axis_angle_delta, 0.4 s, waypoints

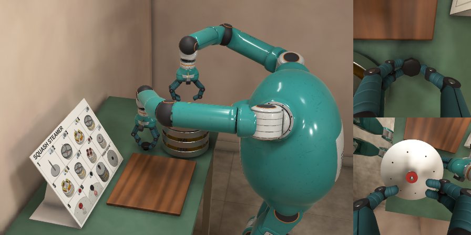R 397 -45 227, 0 0 -100, 90 43 0, 50, tips 0 -34 131, 12 33 132, -12 33 132. L 545 38 28, 1 0 -100, 99 12 1, 31, tips 0 24 145, 12 -24 146, -12 -23 147. Base. Camera -160 1551 1097, 31 -82 -49, -93 -36 2

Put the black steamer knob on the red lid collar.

right position: 0.0 -2.3 -0.6; gripper: 5.0; thumb: 0.0 0.0 0.0; index: 0.0 0.0 0.0; middle: 0.0 0.0 0.0
left position: 0.0 0.0 2.5; rotation: -0.03 0.02 1.00 0.2; gripper: 1.6; thumb: 0.0 -1.3 -0.4; index: 0.0 0.9 -0.3; middle: 0.0 1.1 -0.4
base: 0.0 0.0 0.0
